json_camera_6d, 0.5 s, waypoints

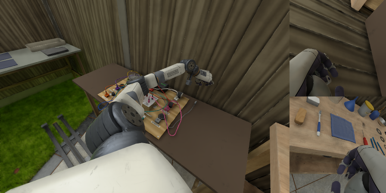R 487 535 -61, 0 75 66, 94 -23 27, 6, tips 18 32 106, 18 62 108, 7 44 74, -10 40 66, -22 39 59. L 403 -77 762, 34 42 84, -91 -8 41, 9, tips 17 -29 107, 18 -64 108, 6 -44 74, -10 -40 66, -21 -40 59. Base. Head 69 42. Camera 1422, 0 -75 -67
{"right": {"position": [0.487, 0.535, -0.061], "rotation": [-0.354, -0.622, 0.699, 0.935, -0.233, 0.266], "gripper": 0.006, "thumb": [0.018, 0.032, 0.106], "index": [0.018, 0.062, 0.108], "middle": [0.007, 0.044, 0.074], "ring": [-0.010, 0.040, 0.066], "little": [-0.022, 0.039, 0.059]}, "left": {"position": [0.403, -0.077, 0.762], "rotation": [-0.239, 0.905, -0.350, -0.910, -0.084, 0.406], "gripper": 0.009, "thumb": [0.017, -0.029, 0.107], "index": [0.018, -0.064, 0.108], "middle": [0.006, -0.044, 0.074], "ring": [-0.010, -0.040, 0.066], "little": [-0.021, -0.040, 0.059]}, "base": [0.000, 0.000, 0.000], "head": [1.208, 0.730]}

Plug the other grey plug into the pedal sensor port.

{"right": {"position": [0.487, 0.535, -0.061], "rotation": [-0.354, -0.622, 0.699, 0.935, -0.232, 0.267], "gripper": 0.007, "thumb": [0.018, 0.031, 0.106], "index": [0.018, 0.062, 0.107], "middle": [0.007, 0.044, 0.074], "ring": [-0.010, 0.040, 0.066], "little": [-0.022, 0.039, 0.059]}, "left": {"position": [0.400, 0.005, 0.838], "rotation": [-0.516, 0.840, -0.170, -0.799, -0.399, 0.450], "gripper": 0.010, "thumb": [0.017, -0.029, 0.107], "index": [0.018, -0.064, 0.108], "middle": [0.006, -0.044, 0.075], "ring": [-0.010, -0.040, 0.066], "little": [-0.021, -0.040, 0.060]}, "base": [0.000, 0.000, 0.000], "head": [1.209, 0.730]}
